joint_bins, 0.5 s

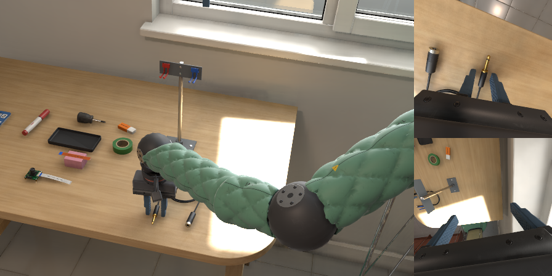R joints 127 -20 146 103 56 49 128, 777 -365 1223, -1 0 -100, 0 -100 0, 110. L joints 57 30 -86 76 -116 71 -40, 826 149 814, 0 0 -100, 100 3 0, 31. Torso joints 915. Camera 601 1125 1831, 8 -79 -61, -99 -14 5

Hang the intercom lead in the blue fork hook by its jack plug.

128 128 128 128 128 128 128 255 129 128 129 128 132 133 130 0 128
